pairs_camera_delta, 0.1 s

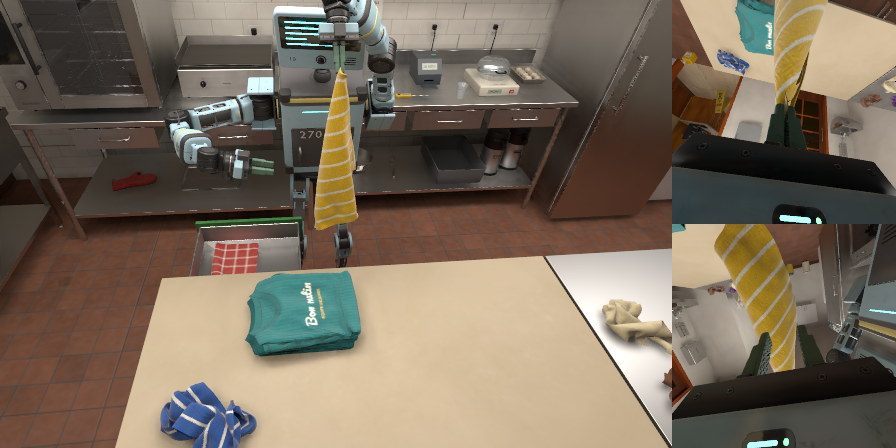R -230 -195 1424, 96 10 25, -13 -66 74, 37. L 11 -449 1189, 5 99 12, 99 -6 10, 3. Base. Camera 2004, 3 -75 -67

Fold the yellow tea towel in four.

R: position x=-1 y=+0 z=+0 | L: position x=-1 y=+0 z=+0 grip=+1 | base forward=-1 left=+14 turn_left=+0.0
